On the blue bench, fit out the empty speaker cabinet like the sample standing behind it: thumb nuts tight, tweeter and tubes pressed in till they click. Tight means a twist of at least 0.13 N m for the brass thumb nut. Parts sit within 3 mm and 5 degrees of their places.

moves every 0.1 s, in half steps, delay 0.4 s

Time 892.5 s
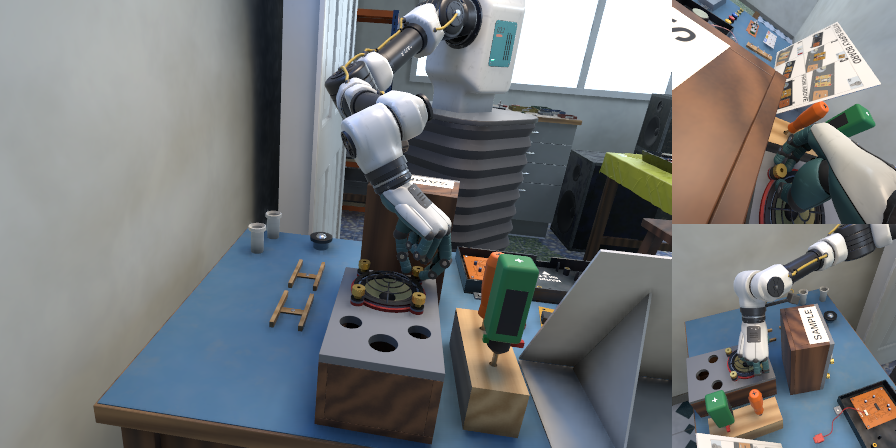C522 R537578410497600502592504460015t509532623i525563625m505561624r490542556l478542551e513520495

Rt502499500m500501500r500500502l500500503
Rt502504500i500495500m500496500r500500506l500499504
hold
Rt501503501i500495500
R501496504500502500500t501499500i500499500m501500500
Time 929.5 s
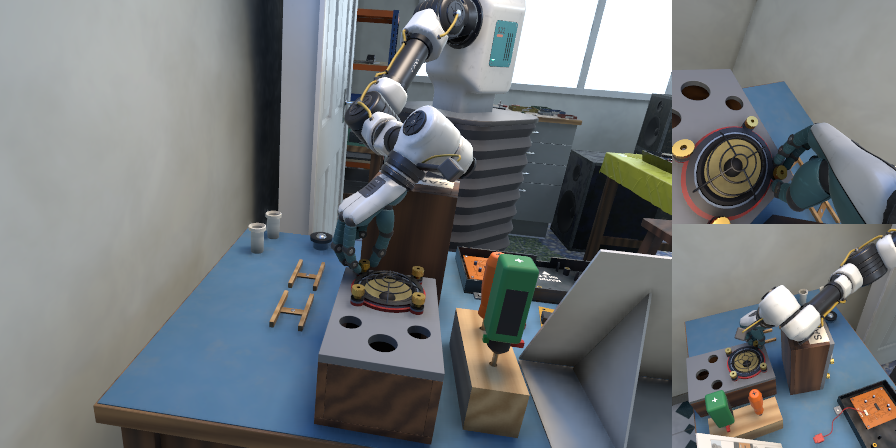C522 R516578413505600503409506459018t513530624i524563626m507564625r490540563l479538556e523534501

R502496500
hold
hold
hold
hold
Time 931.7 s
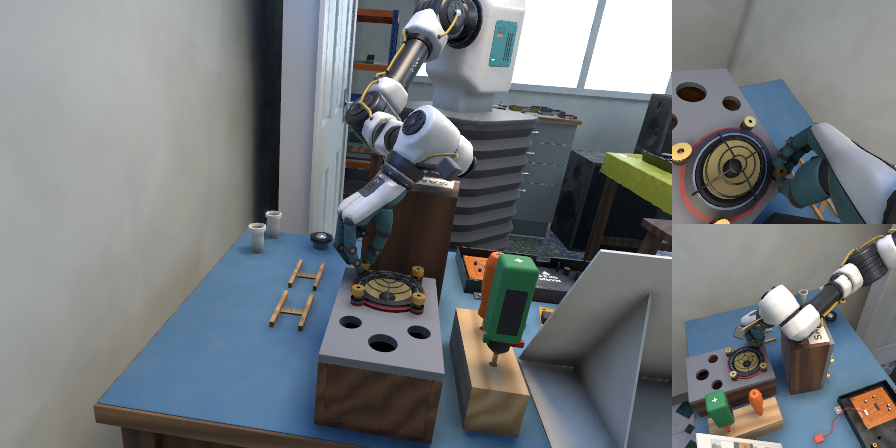C522 R516578413506600501402507481004t507537623i524557625m506556624r490540560l479540555e526535499

Rt511507499i498497499r499501499l500501499
Rt504504499i499498499m500497499
Rt498501500i500499500m500499500r501499501l500500501
Rt497499500i500502500m500501500r501499501
R501498506500498500500t498497500i500504500m500503500
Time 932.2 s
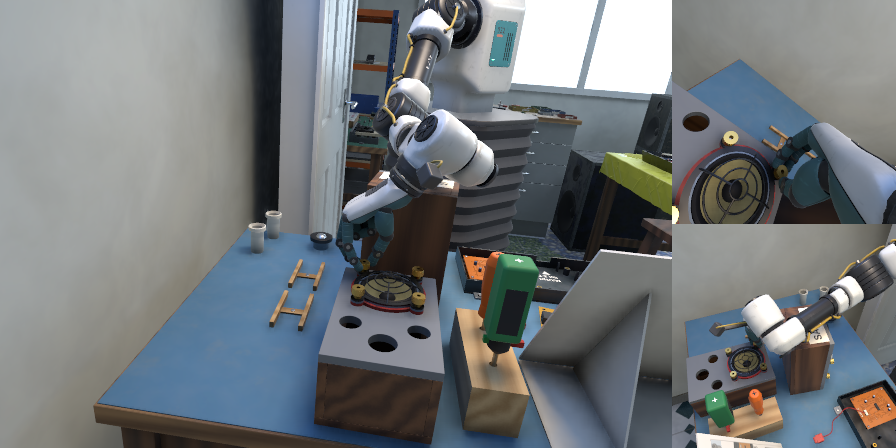C522 R517578413506600499401506516006t506537623i525556625m506560625r490541557l479541552e538533491

Rt500496499i500505499m500504499
Rt500497499
R500496502500478498500m500500499
R498496502500442498500m500499500
R496496503498410500500
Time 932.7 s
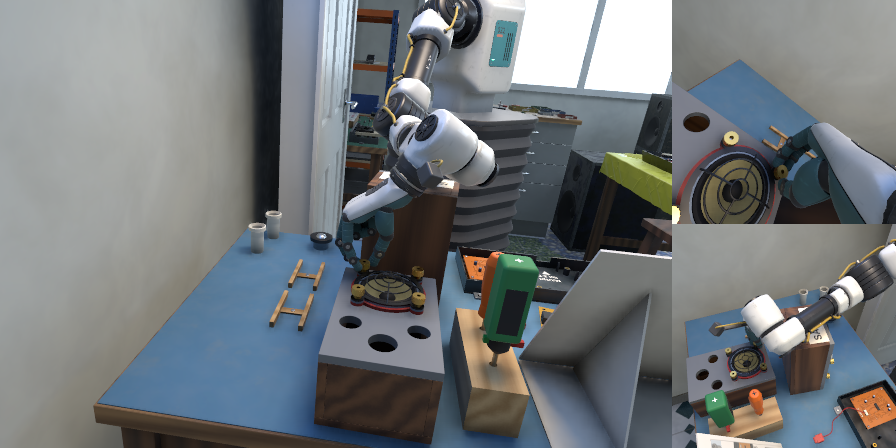C522 R517578413506600499401506516010t505535623i525559625m506562626r491541558l478541552e538533491

R497496505498398500500t504498502i500501501r500499502l501498502
R501494504500396500500t507498502i499501501r499501505l500499503
R503494504500396500500t508498502i499501501r499501505l500499502
R504494501500416500500i499501500r500500504l500500502
R504496501500452498500t504499500r500499503l500500502
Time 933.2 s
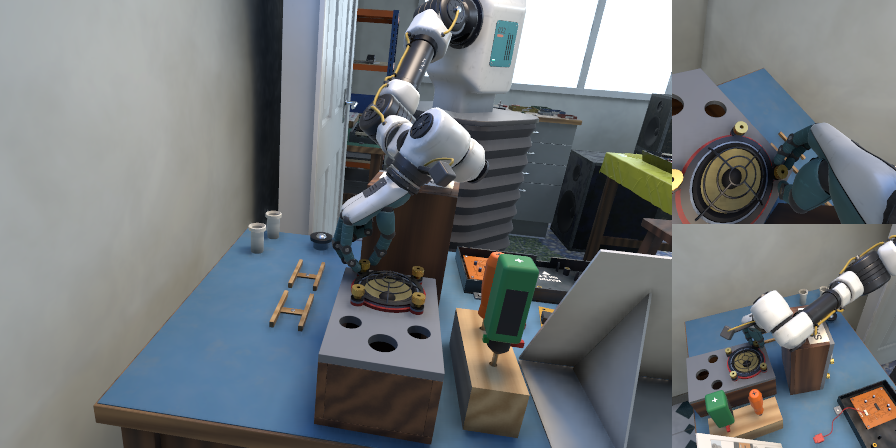C522 R516578413506600501401506484015t505532622i525562624m506564625r491541558l478541552e528535498

Rr500499503
Rl500500502
hold
R500494502t500498500i500502500m500502500r500500501l500500502
R500490502
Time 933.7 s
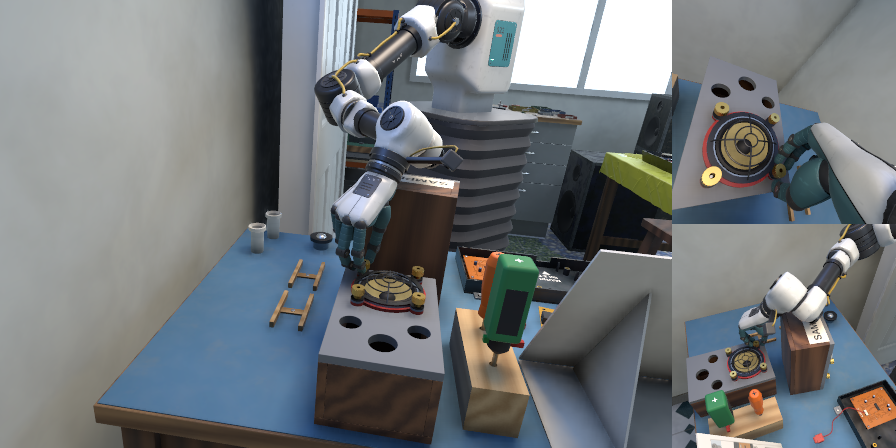C522 R516578413503600505436506423019t513530624i524563625m506564625r490540563l478540556e505524508

R500482502
R504464501l501499501
R510448500498502498500
R535432493493506493500
R564426485487512486500
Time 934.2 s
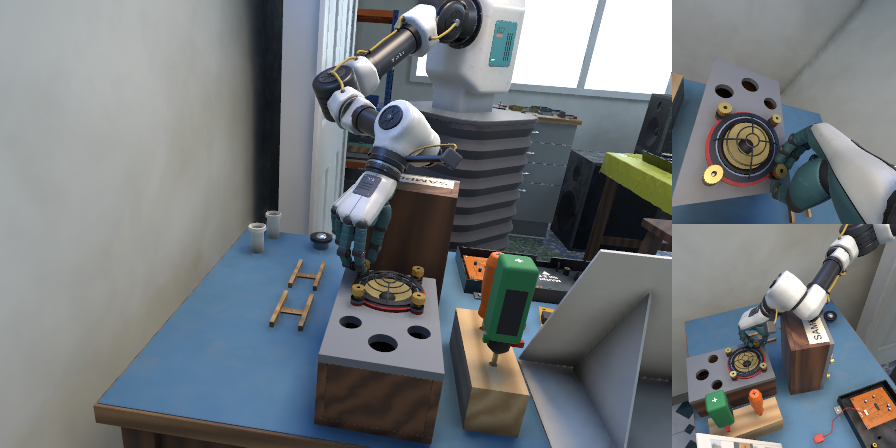C522 R516578413504600505437506423022t515528624i524565625m506565625r490540566l478540558e504522508

R586422481484516481500
R590424482482520479500
R585424487478522480500
R576428493476524480500
R564434502474526483500
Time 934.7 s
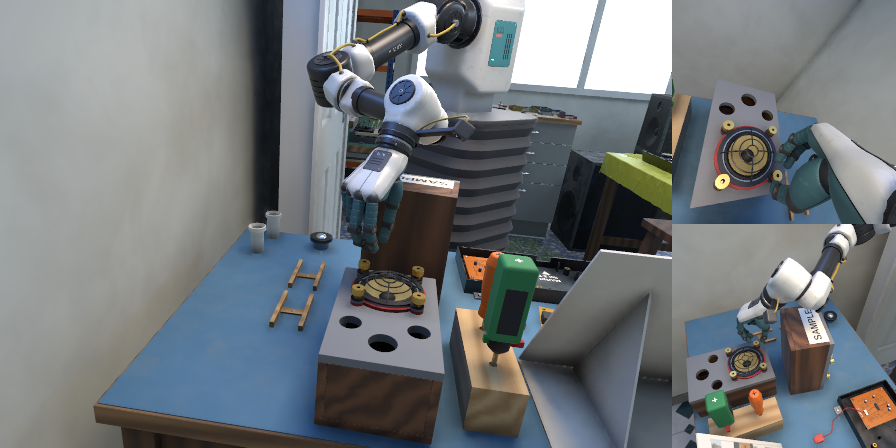C522 R522566412508600500434506425023t515528624i524566625m506566625r490540566l479539559e501515505

R555442510474528483500
R551450521473528485500
R551456531471526487500
R558464546469524488500
R562470557469524488500
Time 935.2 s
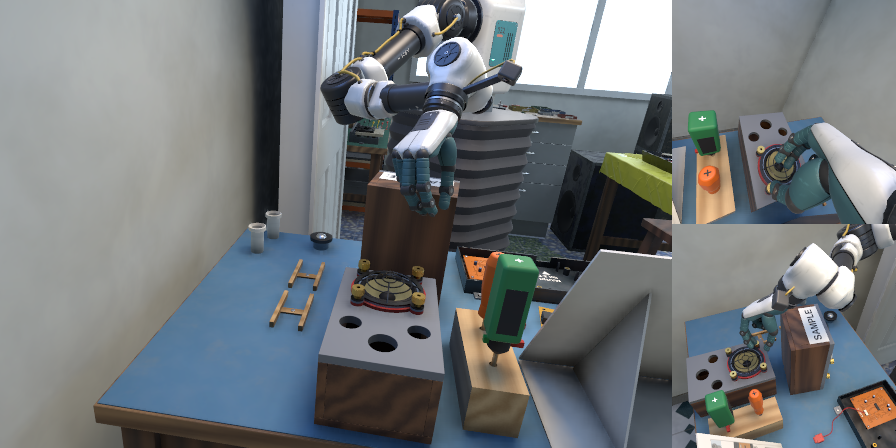C522 R541549408522595480422505437023t515528624i524566625m506566625r490540566l479539559e509523502

R568476568469522488500
R571480574469522490500
R567484571470518492500
R557488560474516493500
R534492538
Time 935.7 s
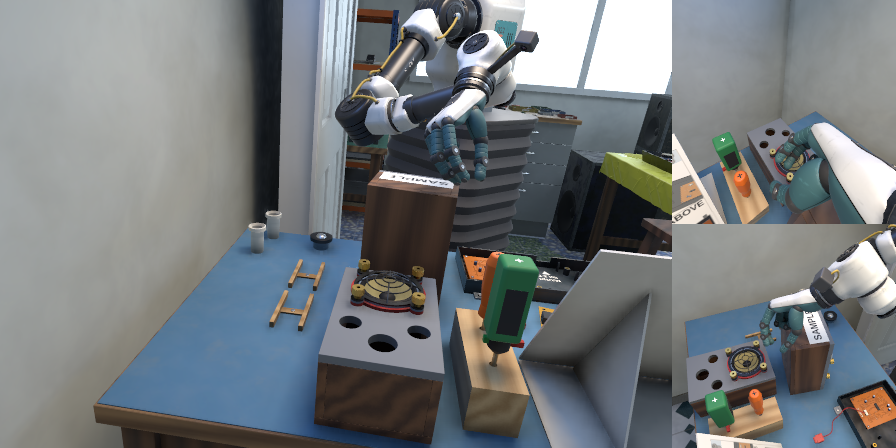C522 R554539416526584452411502455023t515528624i524566625m506566625r490540566l479539559e520536506

hold
R502498502
hold
R502498502
Rt500499501i500502501
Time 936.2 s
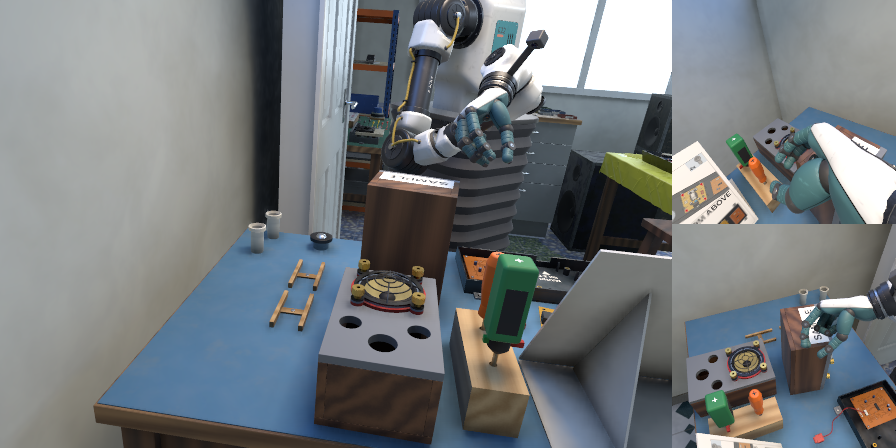C522 R567535430523570432405500468023t515528624i524566625m506566625r490540566l479539559e548556520

Rt500491502i499512503m500493496
Rt500477502i497526502m499479477
Rt500467500i495533499m500478460
Rt501469497i493528496m500486458
Rt501480496i494516496m501498472
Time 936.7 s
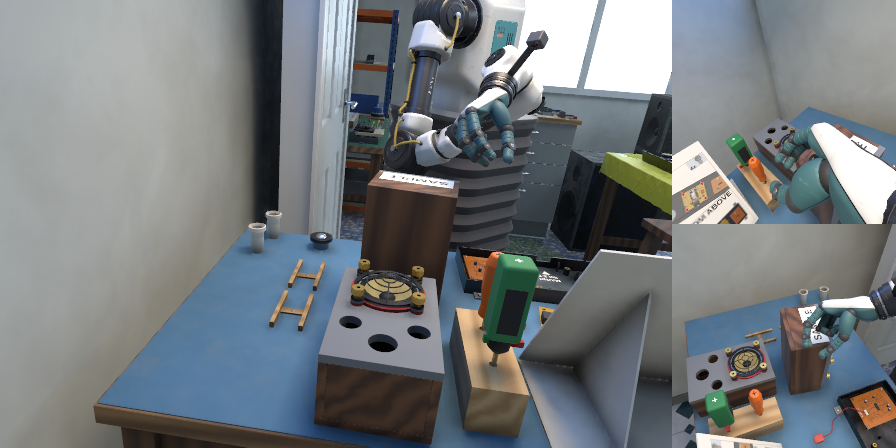C522 R567535430523570432405500468023t515527624i524566625m506566625r490540566l479539559e549556520

Rm501501488
Rm500501496
Rm500500498
hold
hold
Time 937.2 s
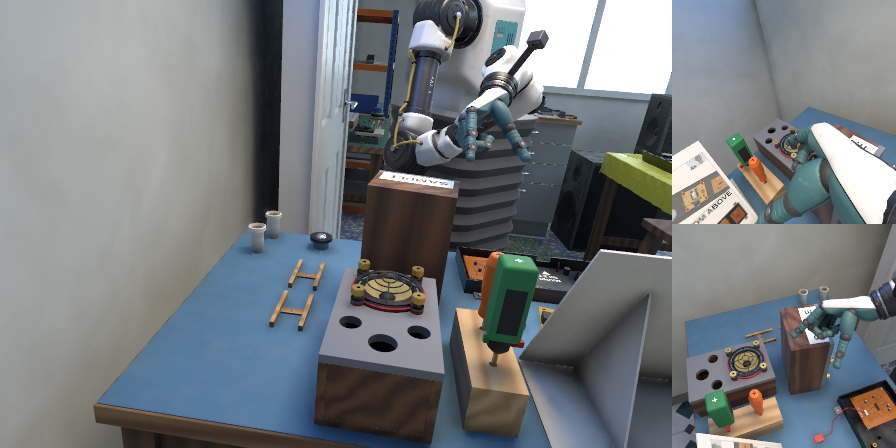C522 R567535430523570432405500468067t515491624i517604625m506543579r490540566l479539559e548556520

hold
B499501497
B495502487
B490504472
B484506456
B480508444
R500494508498500500500 B476510433
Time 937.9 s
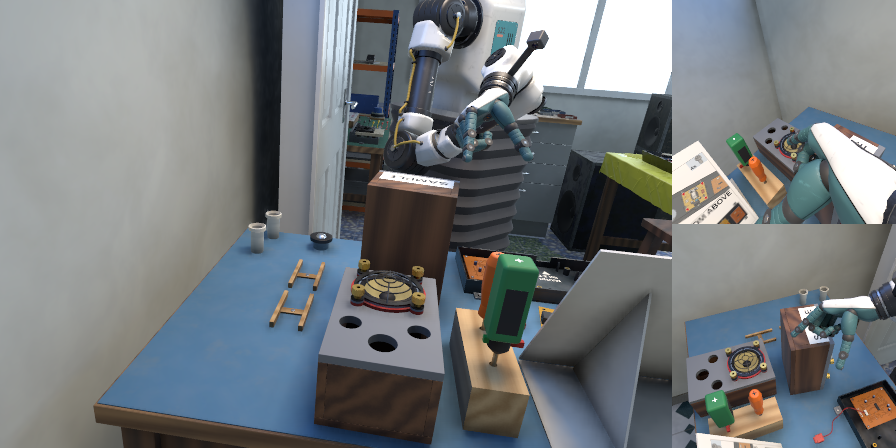C522 R567535430523570432405500468072t515488623i515605624m506544574r490540566l479539559e548556521

B474511427
B472512422
B472512423
B474512426
B477511434
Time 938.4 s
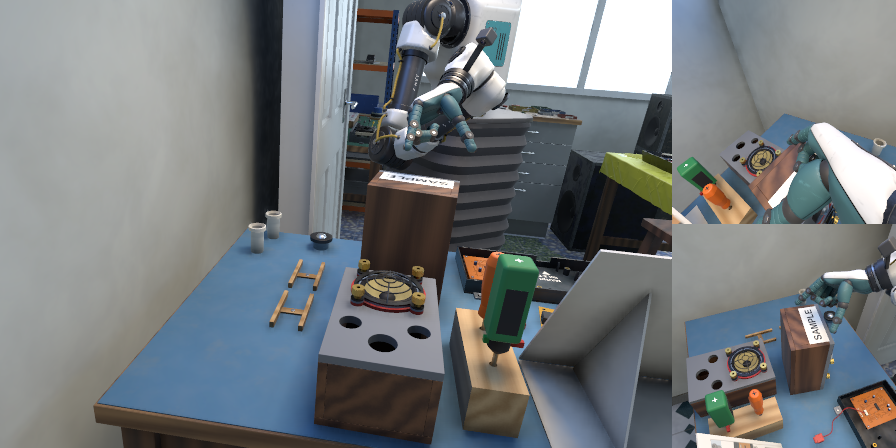C522 R543535445512570429401500483072t515488623i515606624m506544574r490540566l479539559e539556538

B480509444
B484507455
B489504469
B495502485
hold
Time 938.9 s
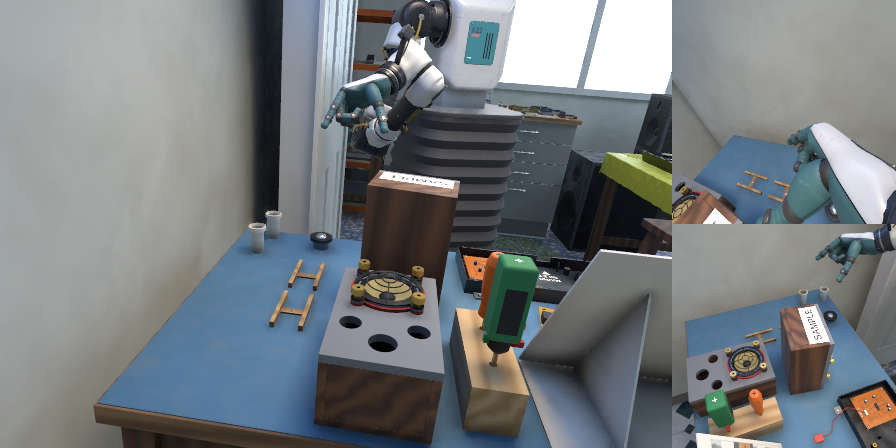C522 R509535480493569428400500510072t515488623i515606624m506544574r490540566l479539559e529556569

hold
hold
hold
hold
hold
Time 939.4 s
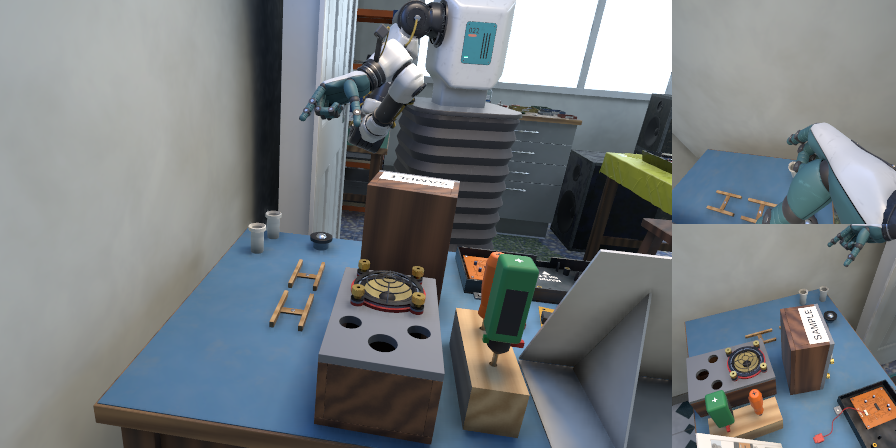C522 R499535494486569429402500519072t515488623i515606624m506544574r490540566l479539559e527556581

hold
hold
hold
hold
hold
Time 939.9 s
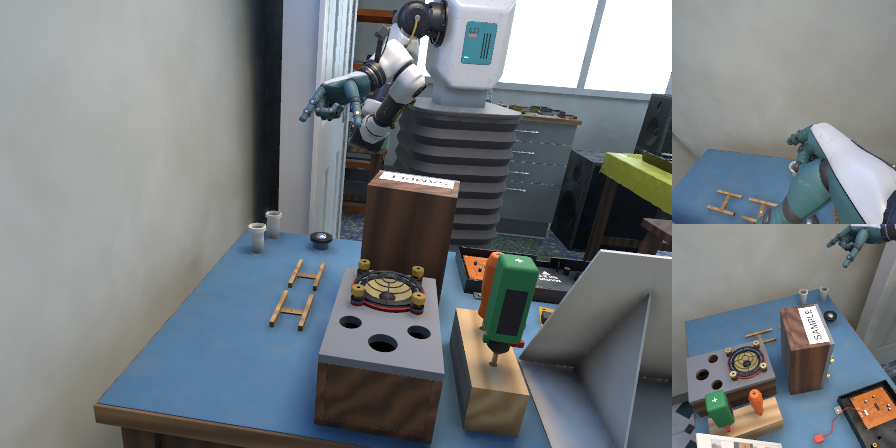C522 R499535493486569429402500519072t515488623i515606624m506544574r490540566l479539559e528556581

hold
R504498501
R504504501e494506501
R502516500e492516502
R502530500e492530502
R502540500e492540502
R502548502e493548503
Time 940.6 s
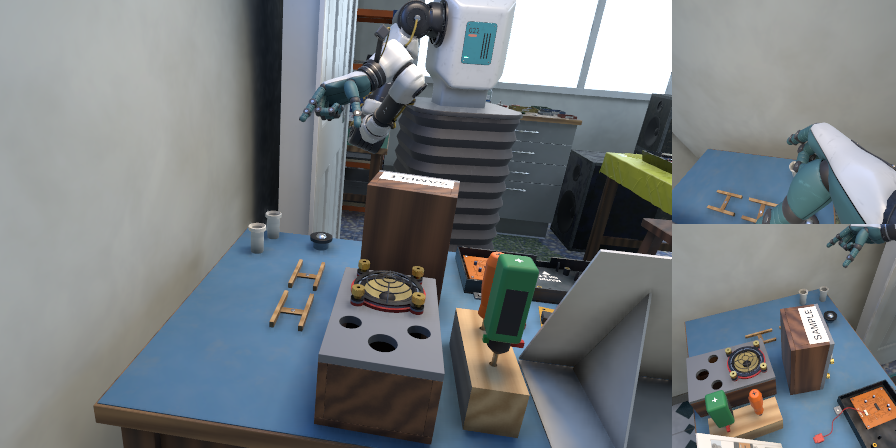C522 R499535493486569429402500519072t515488623i515606624m506544574r490540566l479539559e528556581

R502554500e493550505
R502552500e493550505
R504546499e492548502
R504544501e492548500
R502544500e489548498
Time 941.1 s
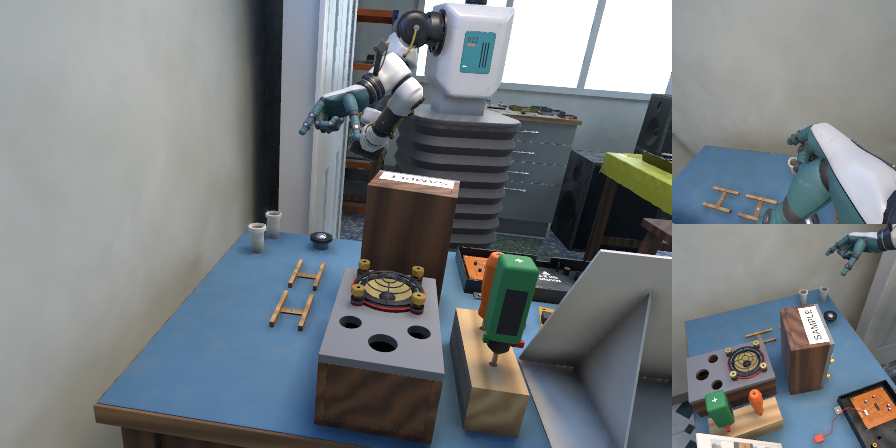C522 R499544493486570430402500519072t515488623i515606624m506544574r490540566l479539559e528563582

R502546500e489548498
R502546500e489548498
R502546502e490548500
R502546502e490548500
R502546502502500500500e489548498
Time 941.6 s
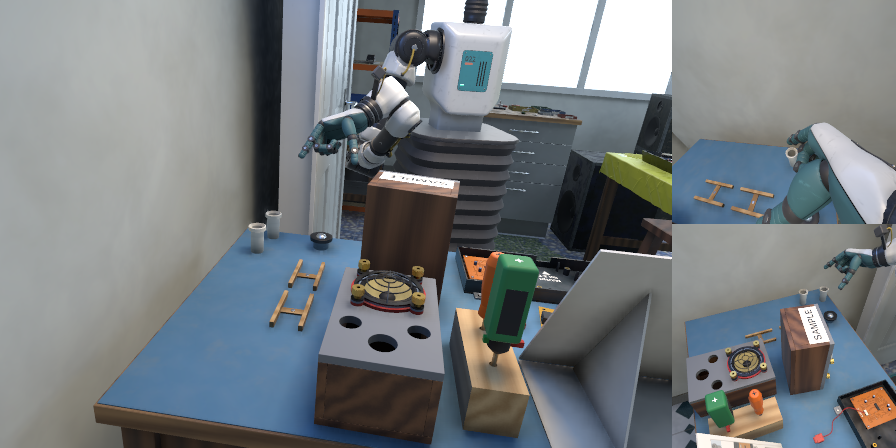C522 R499556493486570430402500519072t515488623i515606624m506544574r490540566l479539559e527576582

R502546500e489546498
R502540500e487544498
R502540502e488544500
R502540502e488544500
R502542502e488544502
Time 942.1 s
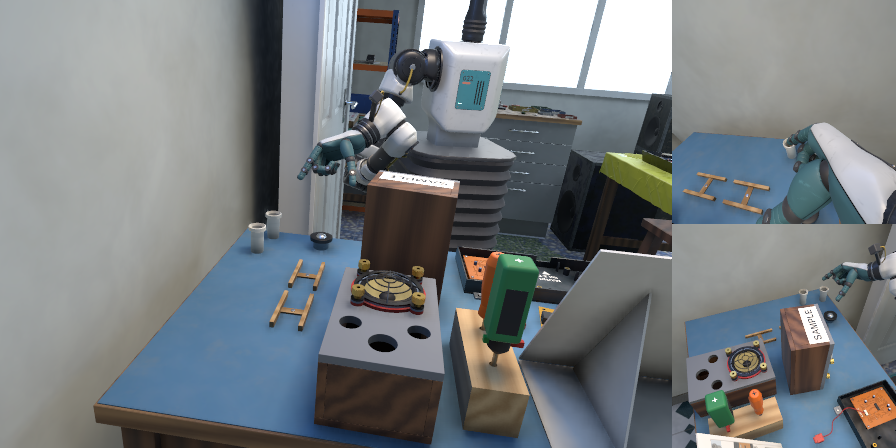C522 R499569493486570430402500519072t515488623i515606624m506544574r490540566l479539559e526588582

R502542502e486544501
R502542502e484546501
R502540502e483546497
R502530500498500500500e480544492
R502520502e482534491
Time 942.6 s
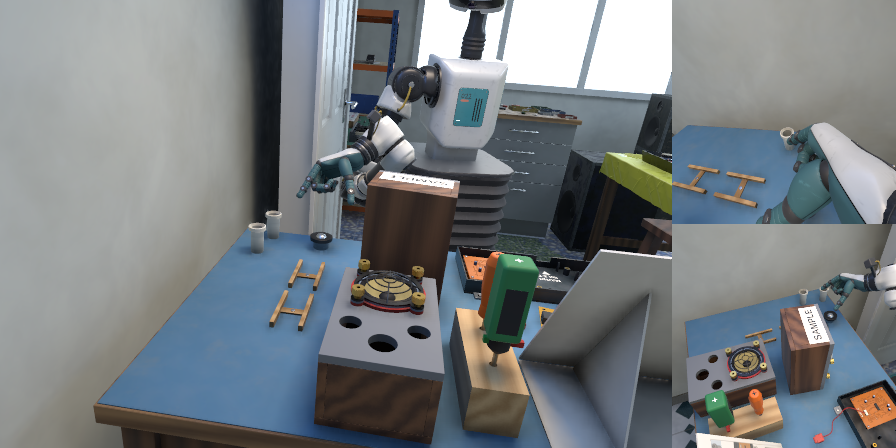C522 R499579493486570430402500519072t515488623i515606624m506544574r490540566l479539559e524599581

Re485518495
hold
hold
hold
hold
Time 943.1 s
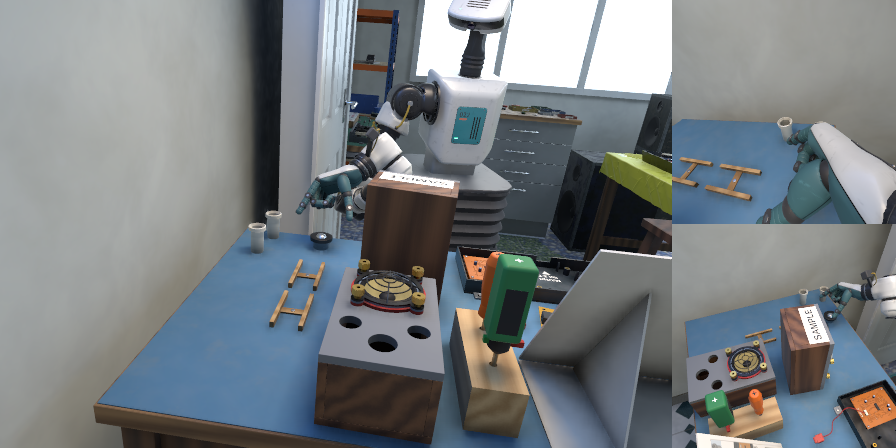C522 R499588493486570430402500519072t515488623i515606624m506544574r490540566l479539559e521609580

hold
hold
hold
hold
hold
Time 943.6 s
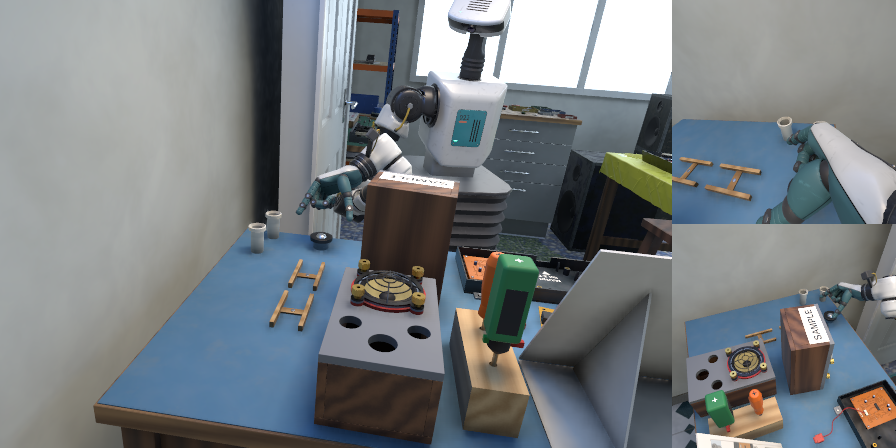C522 R499588493486570430402500519072t515488623i515606624m506544574r490540566l479539559e521610579

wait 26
R502504512496504501500t500516502i500491502
R502512522494508501500t500518502i500489502
R501520528492512502500t500516501i500487501
R501522528493512503500t500505500i500489500
R503524524493510503500t500501500i499500500
R502526520494508501500t500514499i500488500m500500499r500500498l500500499
R503522514t500502500i500497500m501500500r500501500l500500501
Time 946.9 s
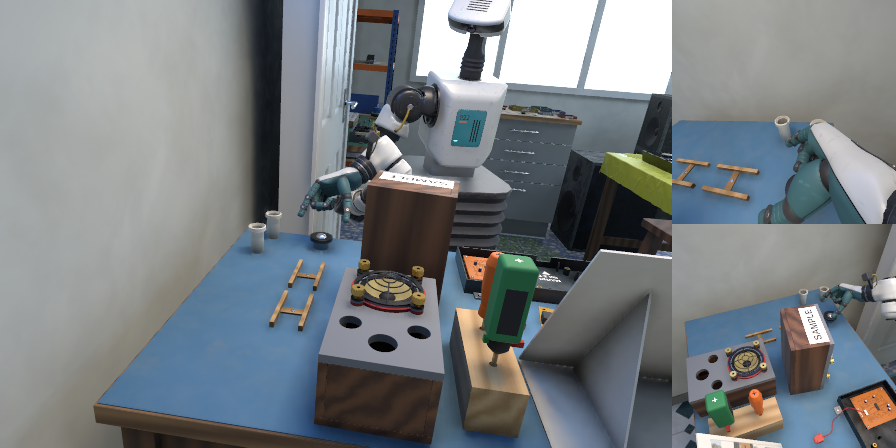C522 R499590495484569429402500522057t515499625i515598626m506544574r490540566l479539559e521611582

R502518510498504500500t500515499i501485499m500500499r500500499l500500499
R503510506t500494500i500503499m500500501r500500501l500500501
hold
hold
hold
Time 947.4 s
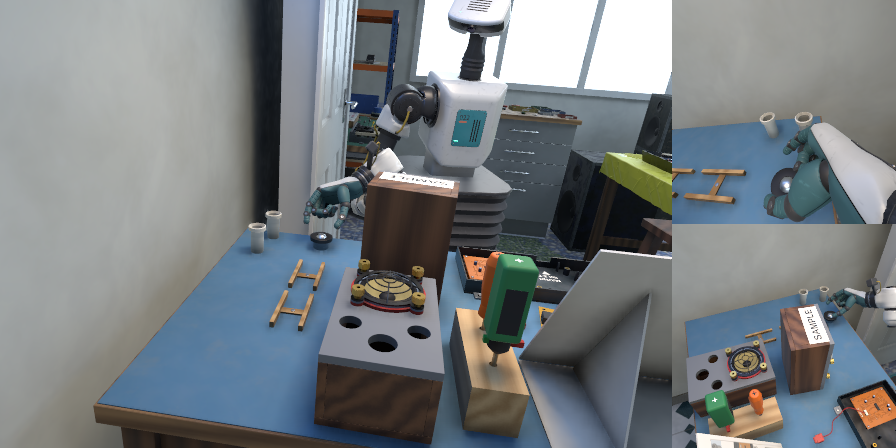C522 R498596500478565427404500529036t515513624i515584626m506544574r490540565l479539559e525613591

hold
R502508502
R500520502
R500530502
R500528502
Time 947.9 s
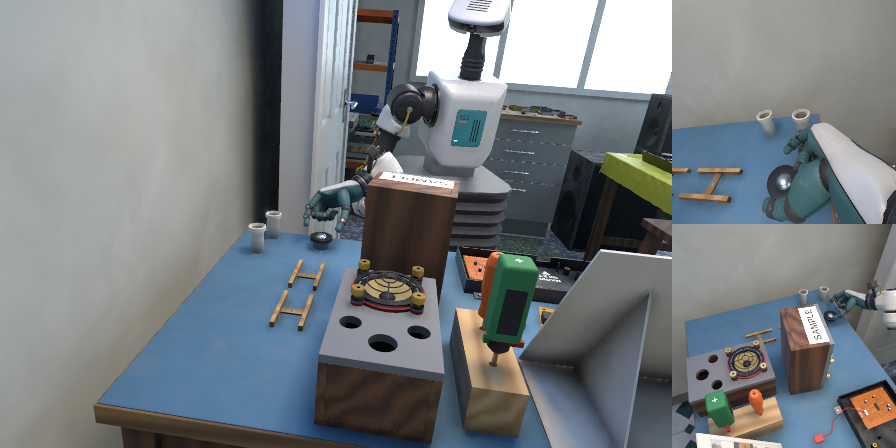C522 R499598500477564427405500530043t515507624i515586625m506544574r490540566l479539560e527613593

R502518502
hold
hold
hold
Rt500506500i500494500
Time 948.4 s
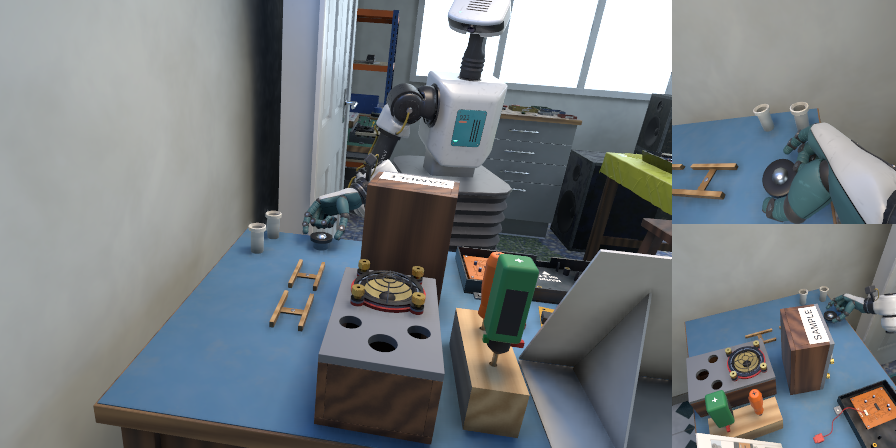C522 R498603500477564427405500530043t515507624i515587625m506544574r490540566l479539560e527613596

hold
Ri500494500
Rt500504500i500495500
Ri500495500
Rt500499500i500495500
Rt500504500i500495500m500500499r500500499l500500499
Rt500512499i501489499m500500497r500500497l501500497
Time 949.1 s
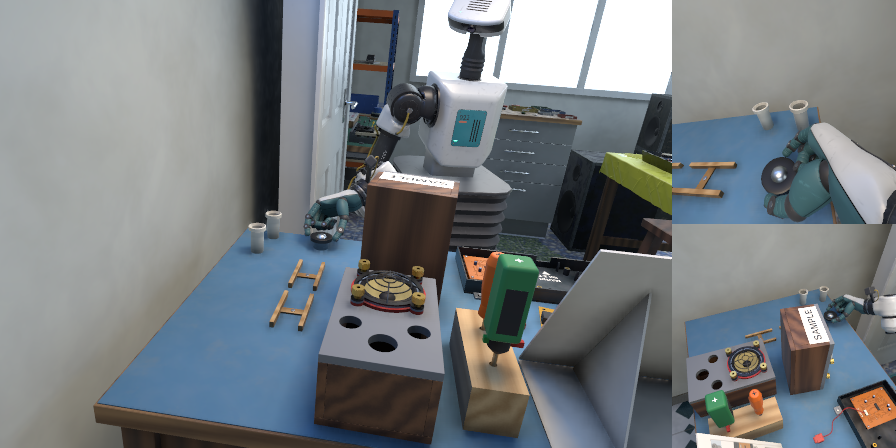C522 R498604500477564427405500530035t515512624i515581625m506544574r490540566l479539560e528613597

Rt501519498i502485498
Rm500500497r500500497
Rt501519497i502482497m500500497r500500497l501500497
Rm500500497r500500497
Rm500500497r500500497
Rm500500497r500500497l500500498
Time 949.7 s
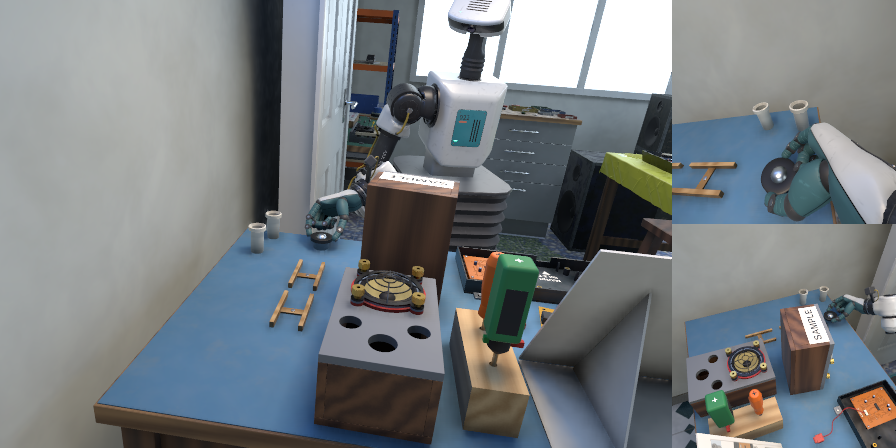C522 R498604500477564427405500530032t515514624i515577625m506544572r490540564l479539558e528613597

hold
Rm500500497r500501497l500501498
hold
Rm500500497
Rm500501498r499501499l500501499
hold
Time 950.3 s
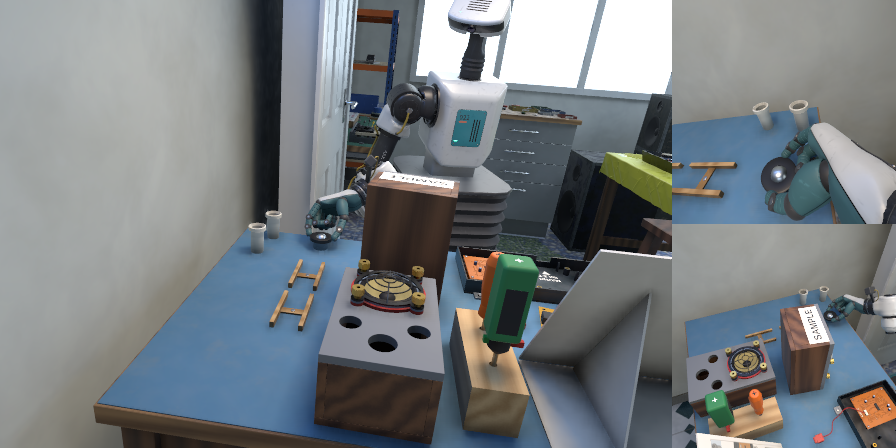C522 R498604500477564427405500530031t516515624i516578625m506544566r491540558l479540553e528613597

R502492500
R502480500m500500499r500501499l500501499
R502464500
R502448502
R502450502r500502499
R502468502
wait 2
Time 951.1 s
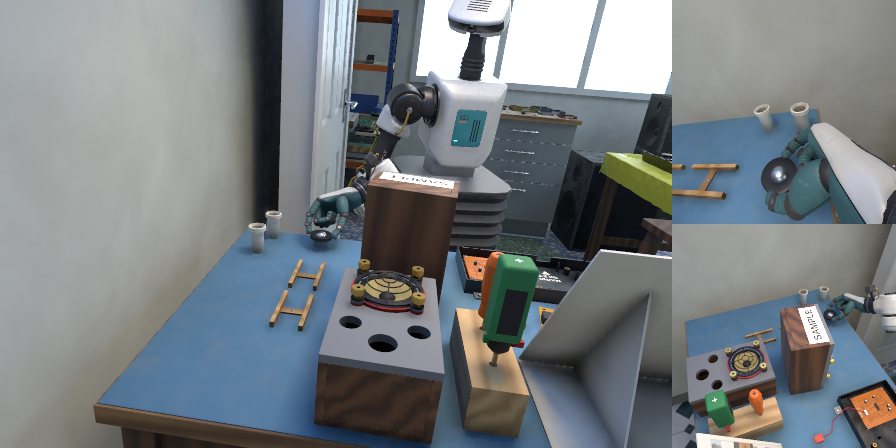C522 R498601500477564427405500530031t515515624i516578625m506545563r490542556l478542551e527613595

R497492472502492502500
R490490441504484501500
R482484406504476501500
R479484390506474499500
R475478381506470501500
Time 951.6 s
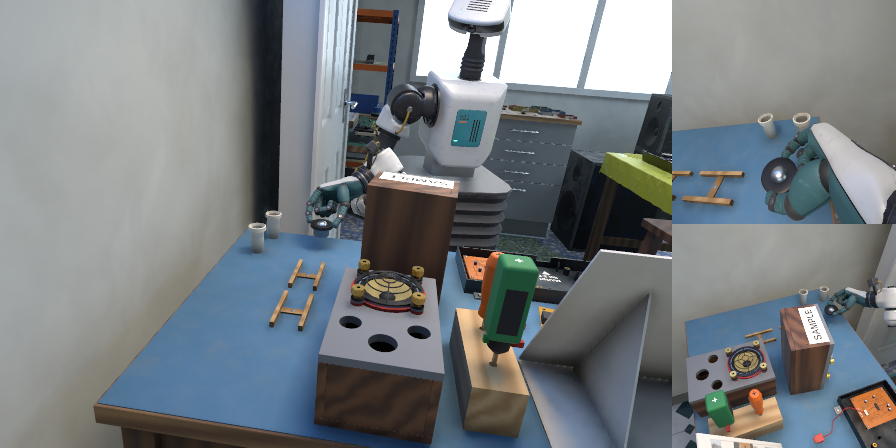C522 R498595500477564427405500530031t515515624i516578625m506545563r490543555l478542551e525613591

R475476381507468503500
R473472381507464505500
R473468383507462505500
R470462390505460507500
R468456398504460509500
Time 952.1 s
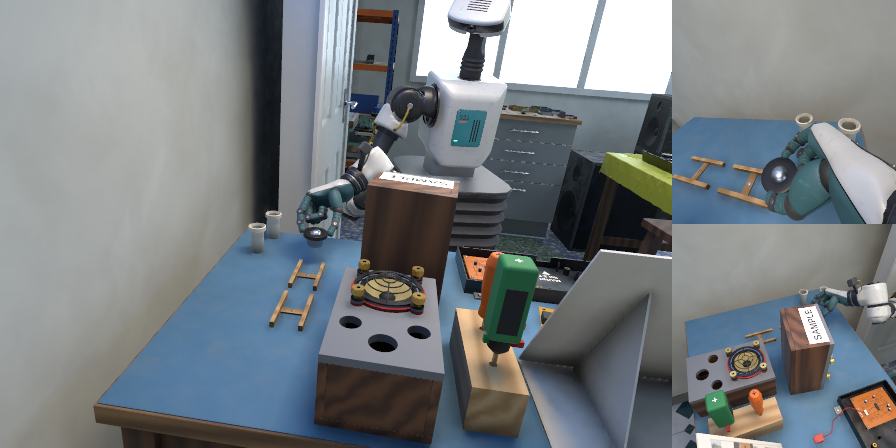C522 R494593479490568427401499512031t515515624i516578625m506545563r490543555l478542551e517608576

R461446414502458510500
R454438433501456506500
R444430454500456502500
R435424470500456498500
R429420481498458492500
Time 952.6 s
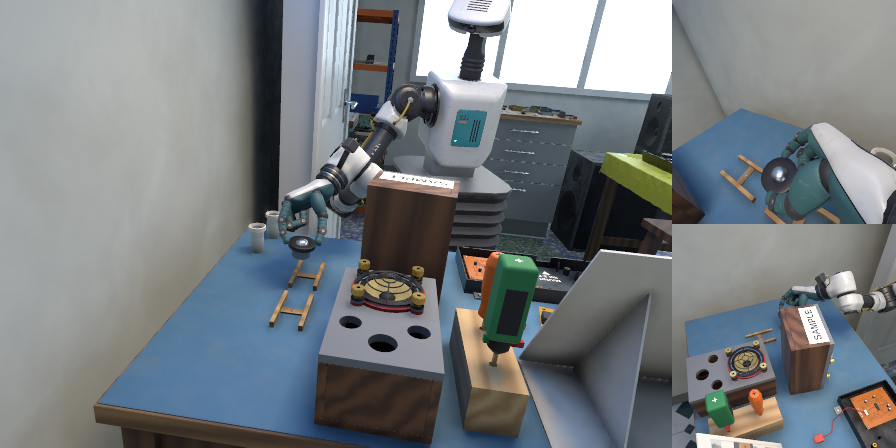C522 R488587451509572431402494481031t515515624i516577625m506545563r490543555l478542551e511598558

R425418490498460490500
R431424499500464488500t503518497i501482497
R444436505500470490500
R469460506
R489480504500494498500
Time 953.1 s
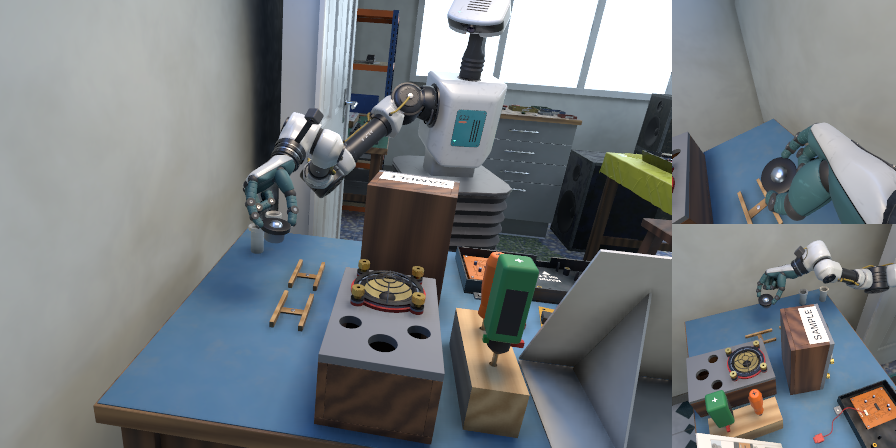C522 R475572440532572439415495448031t515515624i516577625m506545563r490543555l478542551e495579552

hold
hold
Rt500517497
hold
hold
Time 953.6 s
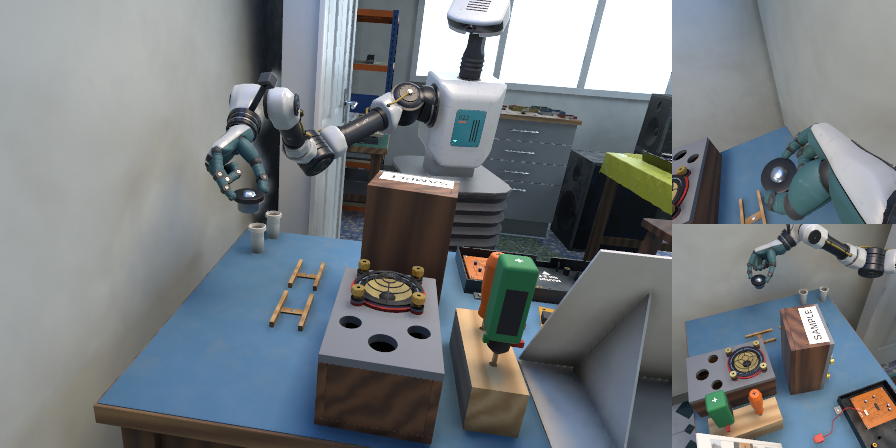C522 R464560440549570447426500432031t517515624i514578625m506545563r490543555l478542551e489565548

hold
hold
B501498504
B504492515
R501496504 B509483532
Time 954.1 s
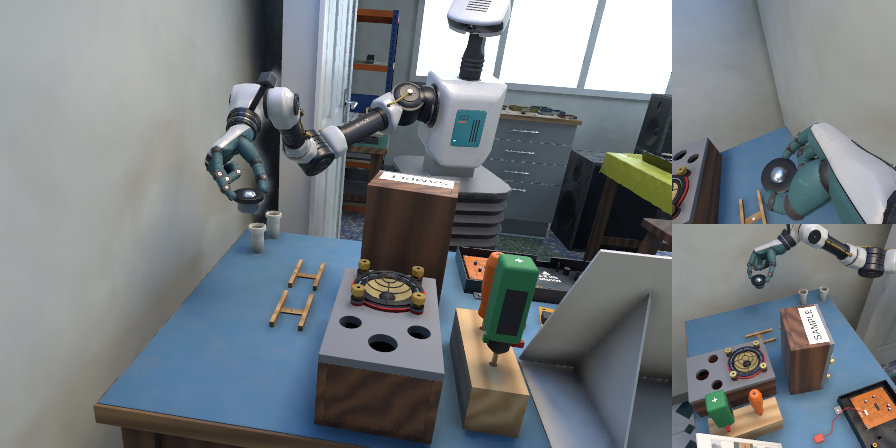C522 R464560440549570447426500432031t516515624i514577625m506545563r490543555l478542551e489565548

B514474548
B519467561
B522463569
B523461573
Rt500517497 B522462572
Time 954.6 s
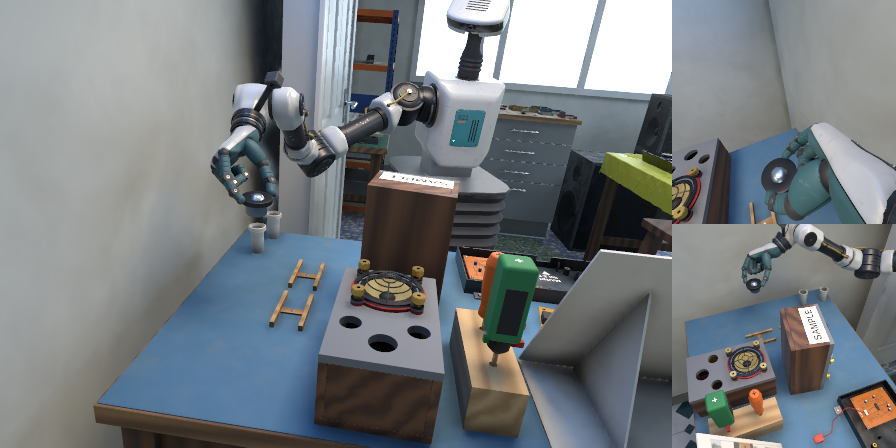C522 R471559430552570450431500428031t516515624i514577625m506545563r490543555l478542551e489565542

B520465567
B517471557
B513478543
B508486527
hold
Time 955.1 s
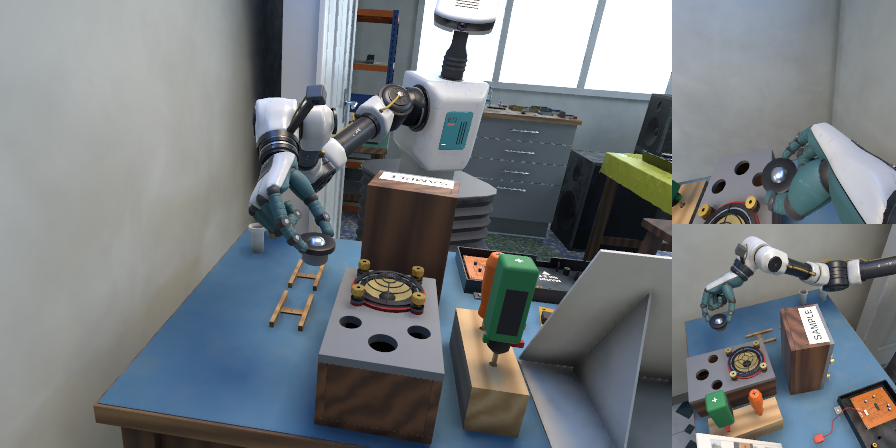C522 R499560390562570465450501413031t516515624i514577625m506545563r490543555l478542551e490565505

hold
hold
hold
hold
hold
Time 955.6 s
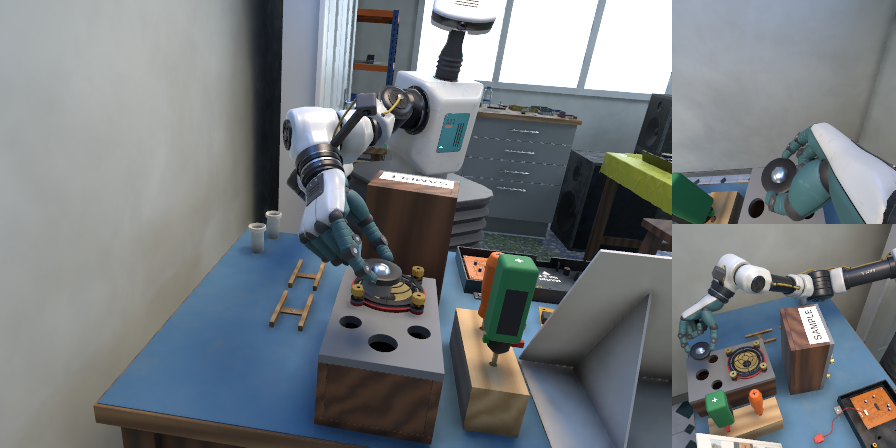C522 R516560375566570472460500408031t515515624i514577625m506545563r490543555l478542551e494565485

hold
hold
hold
hold
hold
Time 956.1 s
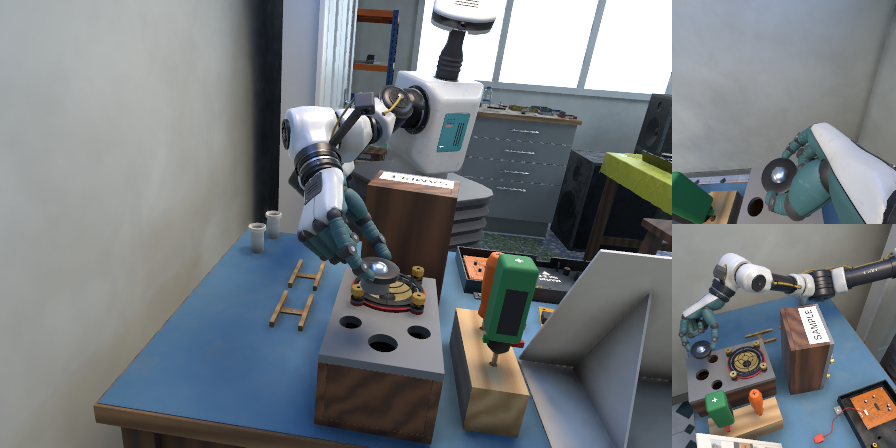C522 R516560375566570471460500408031t515515624i514577625m506545563r490543555l478542551e495565485

R507522482497490494500
R514546465496480489500
R517568460495478487500
R515564473496486491500
R508544488497494496500
hold
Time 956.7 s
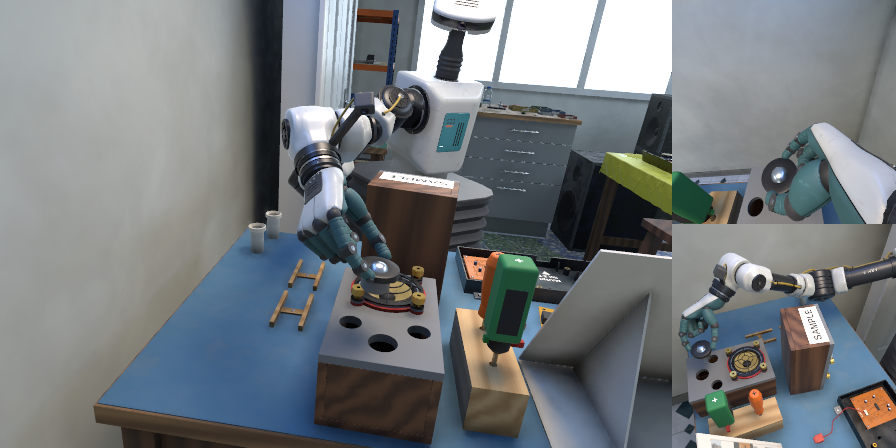C522 R516561375567569472461500408031t515515624i514577625m506545563r490543555l478542551e495565484

hold
hold
hold
R499506506
R499514506
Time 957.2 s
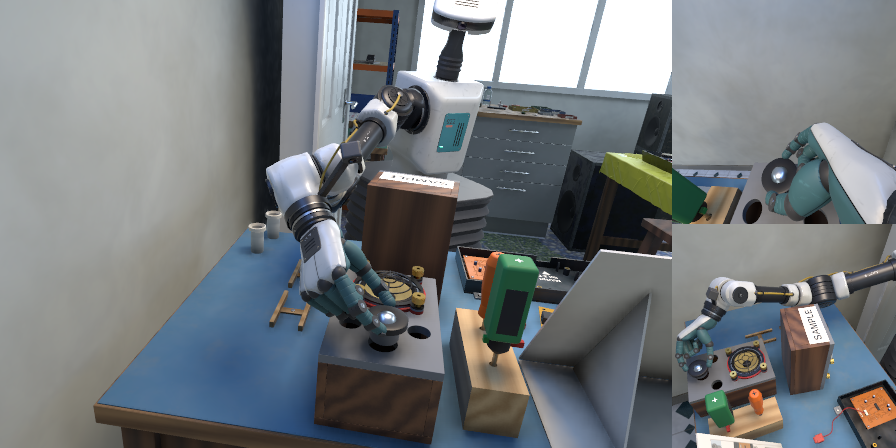C522 R519574368574564479472500404031t515515624i514577625m506545563r490543555l478542551e502565481

R499520506
R501514504
R501508504
R501500504
hold
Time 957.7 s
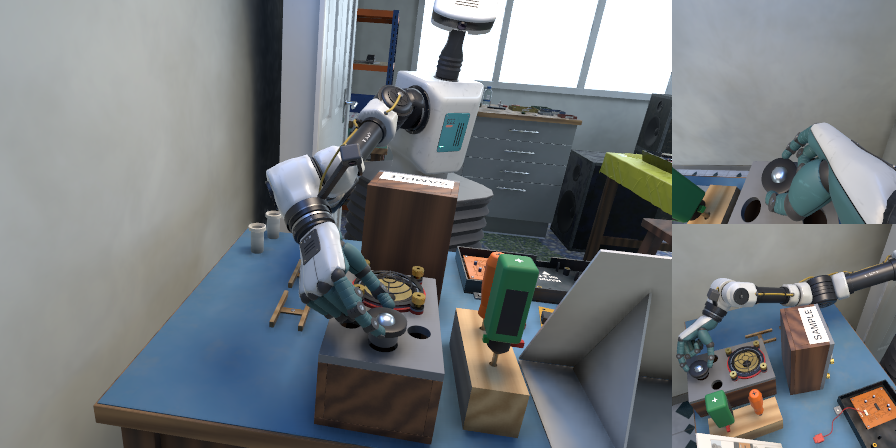C522 R518575369574564478472500404031t515515624i514577625m506545563r490543555l478542551e502566481

hold
hold
hold
R501506504
R501514506
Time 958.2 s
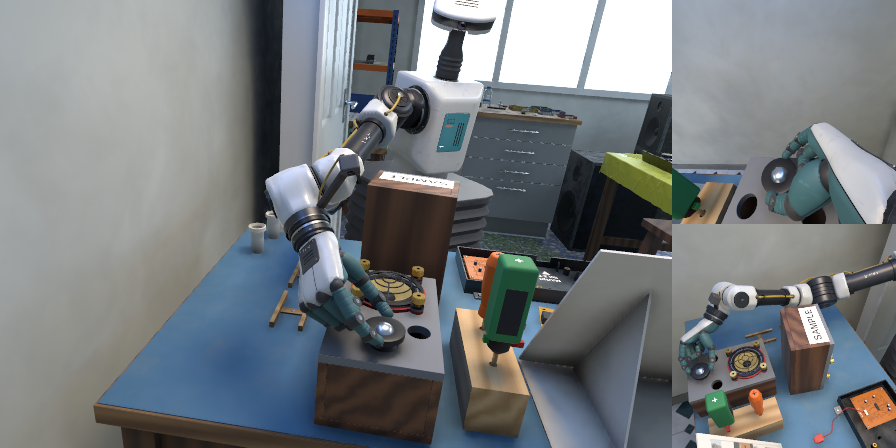C522 R518578369574564478472500404031t515515624i514577625m506545563r490543555l478542551e501567482

R501516506
R501504504
hold
hold
hold
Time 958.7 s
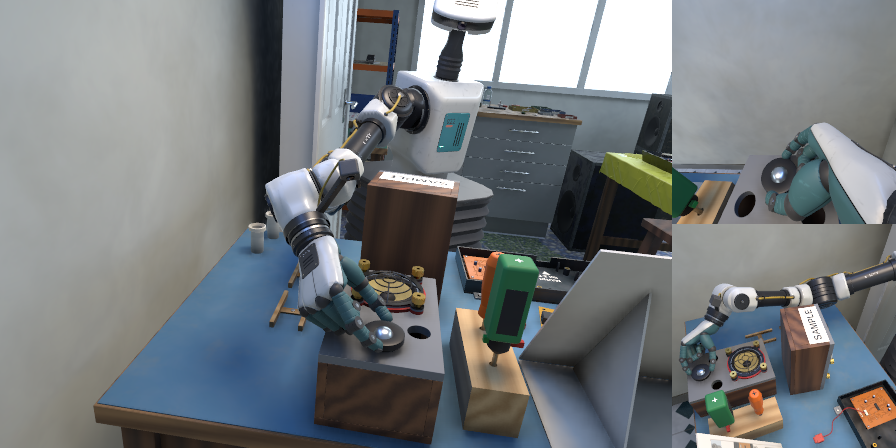C522 R518580369574564478472500404031t515515624i515577625m506545563r490543555l478542551e501568482

Rt500509499i501491499
Rt499500500i500499500
Rt500498500i500502500
Rt500496500i500504500
Rt500496500i500506500m500499503r500499502l500499501
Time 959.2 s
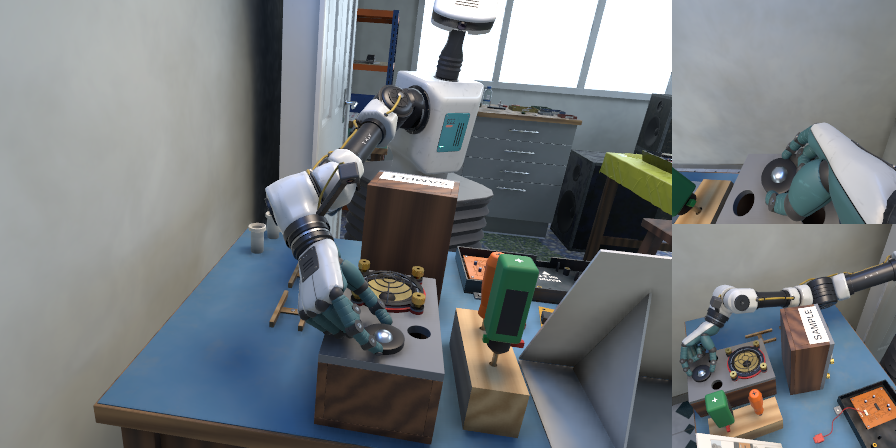C522 R518581369574564478472500404031t515515624i515577625m506545563r490543555l478542551e501568482

Rt500497500i500505500m500499506r500496504l501497503
Ri500502500r500499505l501498505
Rm500500506r500499503l500499504
Rt501500500m500500506r500500506l500500502
Rm500500505l500500503
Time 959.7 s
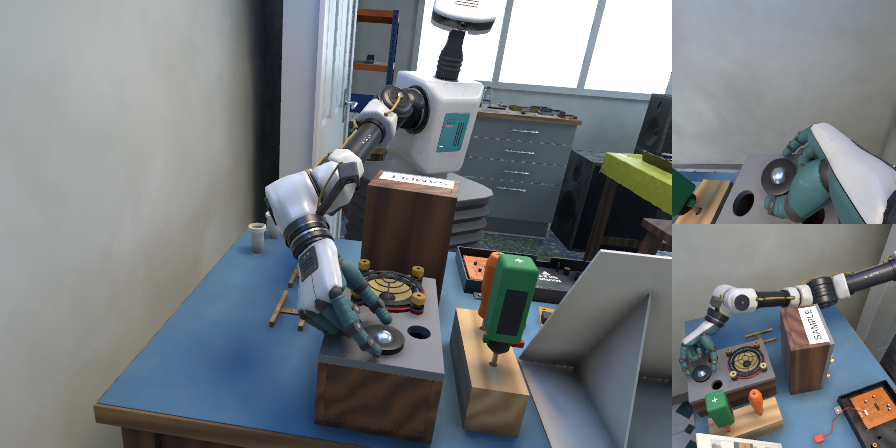C522 R518581369574564478472500404038t515510624i514583626m506544564r490543556l478541551e501568482

R503492504t500501500r500499505
R503488504l500500503
R505482503m500500501
R505478503
R503478504l501500501
